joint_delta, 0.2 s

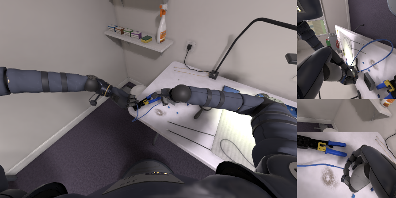R joints 62 48 -77 127 35 -81 78, 476 -130 832, 0 8 -100, 100 2 0, 0, tips 18 38 106, 19 52 108, 7 45 65, -10 42 57, -22 41 52. L joints 107 42 -129 108 -3 39 8, 443 27 902, 37 -73 -57, 89 45 0, 0, tips 8 -54 119, 19 -36 119, 6 -46 64, -10 -43 56, -22 -42 51. Torso joints 616. Base. Head -6 52. Camera 125 -7 1321, 62 -6 -78, -10 -100 0

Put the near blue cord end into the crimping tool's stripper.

R501535537499552555490501t501504498i501495497m500500500r500500500l500500500 L466498501501491481480500t509489496i501506496m500501500r500500500l500500500 B500500500
